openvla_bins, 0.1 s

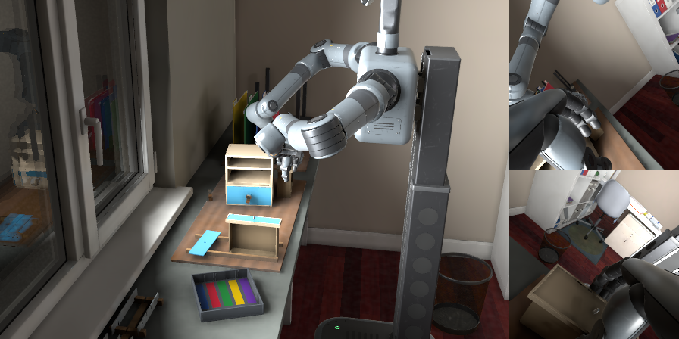R 118 -31 2331, 0 93 37, 99 4 -10, 65, tips 17 6 124, 27 87 125, 6 87 125, -13 40 66. L 112 9 2002, 9 80 59, -35 58 -74, 40, tips 16 -18 124, 26 -75 125, 6 -75 125, -13 -40 67. Base. Camera 967, 1 -93 -37

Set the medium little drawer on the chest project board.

128 128 128 128 128 128 153 128 130 128 128 126 128 128 126 128 128 128 128 128 128 128 128 128 128 107 128 128 128 128 128 128 128 128 128 128 128 128 128 128 128
